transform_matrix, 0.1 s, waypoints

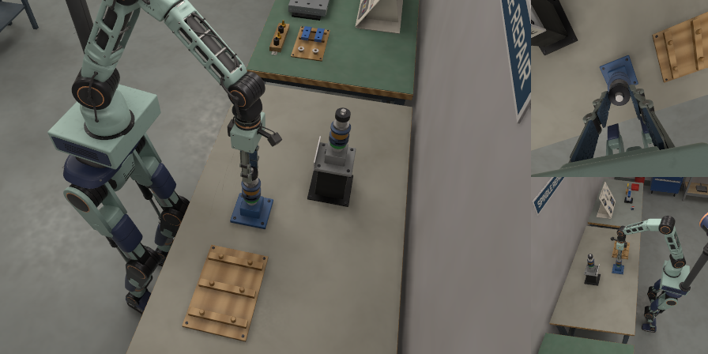R 498 -19 1058, 1 0 -100, 4 -100 0, 39. Base. Camera 856 -799 2061, -24 59 -77, 93 37 0
matrix: 0.999 0.044 0.007 0.498 0.044 -0.999 -0.001 -0.019 0.007 0.001 -1.000 1.058; gripper: 0.039
base: 0.000 0.000 0.000

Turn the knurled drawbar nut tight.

matrix: 0.994 0.105 0.007 0.498 0.105 -0.994 0.000 -0.020 0.007 0.001 -1.000 1.057; gripper: 0.051
